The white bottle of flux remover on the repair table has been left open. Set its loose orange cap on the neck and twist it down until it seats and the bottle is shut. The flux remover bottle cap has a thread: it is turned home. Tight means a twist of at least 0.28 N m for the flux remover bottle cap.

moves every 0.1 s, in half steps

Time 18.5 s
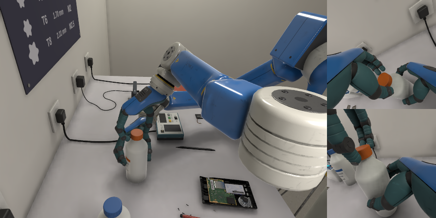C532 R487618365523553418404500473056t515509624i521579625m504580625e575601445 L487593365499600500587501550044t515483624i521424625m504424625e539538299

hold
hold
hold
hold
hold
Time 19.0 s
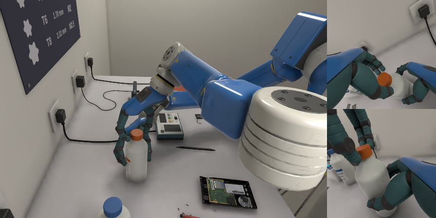C532 R487618365523553418404500473056t515509624i521579625m504580625e575601445 L488593365500600500587500550044t515483624i521424625m504424625e539538299

L501500499
hold
hold
hold
L500498497t500494500i500505500m500505500
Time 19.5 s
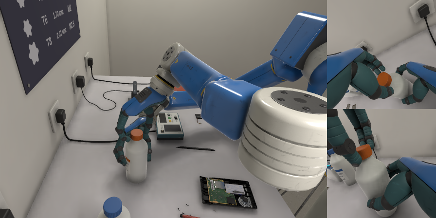C532 R487618365523553418404500473056t515509624i521579625m504580625e575601445 L487593365500600500587500550044t515483624i521424625m504424625e540538299

L501500496
Lt500494500i500505500m500505500
Lt500495500i500505500m500505500
L501498499t500501500i500505500m500505500
Li500505500m500505500
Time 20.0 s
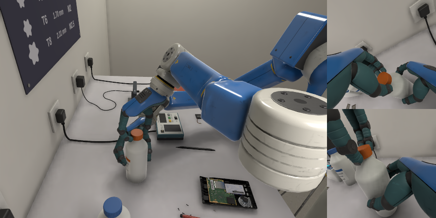C532 R487618365523553418404500473056t515509624i521579625m504580625e575601445 L487594365500600500587500550031t515478625i521432626m504432625e539539299

Lt500493498i500503499m500501499
L501498499500504500500t502479495i499510497m500504498
L503498500500522500500t503467489i499518493m500508496
L501498499500544500500t503465487i499521492m500511496
L501498496500576500500t502473491i499517495m501510497e502494428
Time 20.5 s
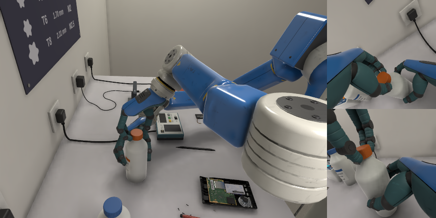C532 R487618365523553418404500473056t515509624i521579625m504580625e575601445 L488594365500600500595500531026t516474624i522434625m503432625e539539295

L501500496500600500500t501475492i499515495m501509497
L501500496500614500500t502472490i499517494m501510496
L503502497500614500500t502468488i499520493m501511496e513502422
L503502497500604500500t502467487i499521493
L500502497501596499500e509496463
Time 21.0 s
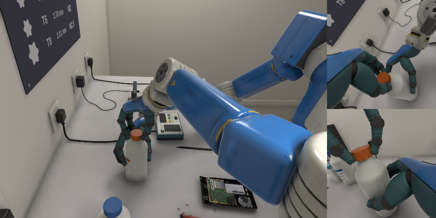C532 R487618365523553418404500473056t516509624i521579625m504580625e575600445 L488594365500600499582499443026t516474624i522434625m504433625e542538276

L500504497501588499500i498520493m500512496
L499504499503578500500
L500506497501568501500
L500506497500564500500
L500506497500562500500
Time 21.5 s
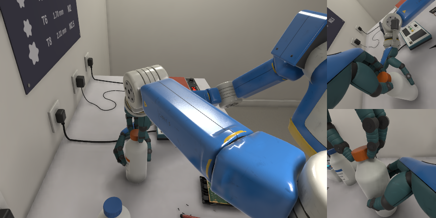C532 R487618365523553418404500473056t516509624i521579625m504580625e575600445 L488594365500600500532500405025t519474624i521434625m503434625e542542274

L500506500501554499500
L501506499501546499500t496467487m501509496
L503506500500542500500
L503506500499542499500
L503506500499542499500t493467487i500522492m501508497
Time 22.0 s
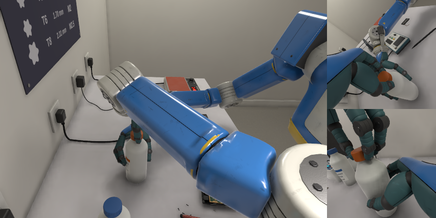C532 R487618365522553418404500474056t516509624i521579625m504580625e575600445 L488594365500600500495500400024t523474624i520433625m503436624e541547282

L503506500500538500500
L506506500500528500500t490468487
R501498499500500500500 L501498499500498500500
Lt488468487
hold
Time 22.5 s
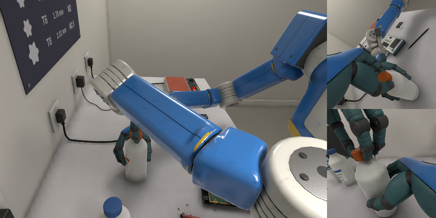C532 R487618365521553418403499475056t516509624i521579625m504580625e575600445 L488594365500600501488500401024t522473624i520433625m503435624e541548285

Lt488468487m502508497
hold
Rt499532494i500481496m501489498 Lt493470489i500520493m501507497
Rt499515499i500491499m500495499 L501500499500502500500t495487497i500509498m500504499
Rt500499500i500501500m500501500 L501500499500498500500t500501500i500499500m499500500
